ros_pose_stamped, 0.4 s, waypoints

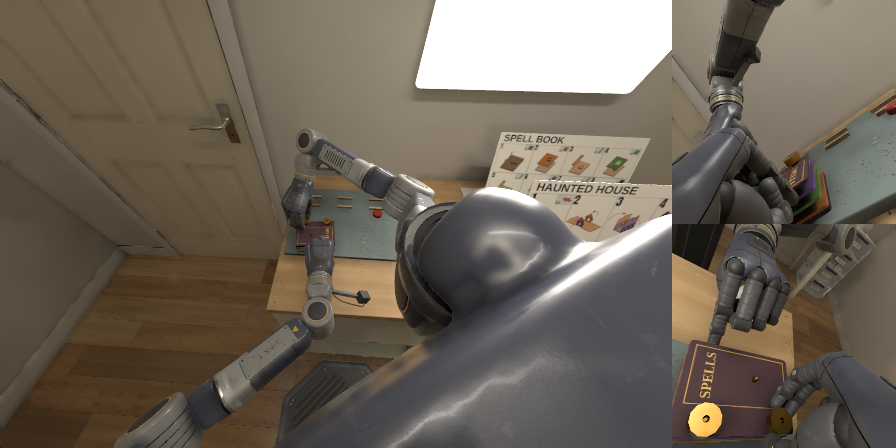R 496 -274 69, 0 0 -100, -41 91 0, 22, tips 15 29 124, 24 66 126, 6 65 125, -10 40 66, -21 40 60. L 382 -271 52, 52 -44 -73, -56 47 -68, 0, tips 21 -44 80, 18 -47 124, 6 -43 74, -10 -40 66, -22 -39 60. Base. Head -41 52. Camera 90 -51 628, 46 -41 -79, -66 -75 0
right_pose: {position: {x: 0.4957, y: -0.2742, z: 0.0687}, orientation: {x: -0.209, y: 0.978, z: 0.001, w: 0.002}}
right_gripper: {position: 0.0219}
right_thumb: {thumb_x: 0.0152, thumb_y: 0.0288, thumb_z: 0.1241}
right_index: {index_x: 0.0239, index_y: 0.0662, index_z: 0.1256}
right_middle: {middle_x: 0.0064, middle_y: 0.0653, middle_z: 0.1254}
right_ring: {ring_x: -0.0098, ring_y: 0.0405, ring_z: 0.0660}
right_little: {little_x: -0.0213, little_y: 0.0396, little_z: 0.0599}
left_pose: {position: {x: 0.3818, y: -0.2708, z: 0.0519}, orientation: {x: -0.394, y: 0.843, z: -0.331, w: 0.156}}
left_gripper: {position: 0.0000}
left_thumb: {thumb_x: 0.0207, thumb_y: -0.0438, thumb_z: 0.0803}
left_index: {index_x: 0.0178, index_y: -0.0466, index_z: 0.1242}
left_middle: {middle_x: 0.0062, middle_y: -0.0434, middle_z: 0.0745}
left_ring: {ring_x: -0.0101, ring_y: -0.0401, ring_z: 0.0662}
left_little: {little_x: -0.0224, little_y: -0.0391, little_z: 0.0599}
base: {forward: 0.0000, left: 0.0000, turn_left: 0.000}
head: {pan: -0.720, tilt: 0.902}

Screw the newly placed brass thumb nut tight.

right_pose: {position: {x: 0.4956, y: -0.2749, z: 0.0680}, orientation: {x: -0.118, y: 0.993, z: 0.001, w: 0.001}}
right_gripper: {position: 0.0032}
right_thumb: {thumb_x: 0.0162, thumb_y: 0.0392, thumb_z: 0.1212}
right_index: {index_x: 0.0230, index_y: 0.0602, index_z: 0.1238}
right_middle: {middle_x: 0.0064, middle_y: 0.0587, middle_z: 0.1226}
right_ring: {ring_x: -0.0098, ring_y: 0.0405, ring_z: 0.0635}
right_little: {little_x: -0.0213, little_y: 0.0396, little_z: 0.0578}
left_pose: {position: {x: 0.3812, y: -0.2713, z: 0.0517}, orientation: {x: -0.395, y: 0.843, z: -0.330, w: 0.153}}
left_gripper: {position: 0.0002}
left_thumb: {thumb_x: 0.0207, thumb_y: -0.0440, thumb_z: 0.0802}
left_index: {index_x: 0.0173, index_y: -0.0481, index_z: 0.1243}
left_middle: {middle_x: 0.0065, middle_y: -0.0431, middle_z: 0.0744}
left_ring: {ring_x: -0.0102, ring_y: -0.0401, ring_z: 0.0662}
left_little: {little_x: -0.0222, little_y: -0.0390, little_z: 0.0605}
base: {forward: -0.0004, left: 0.0000, turn_left: 0.000}
head: {pan: -0.706, tilt: 0.901}
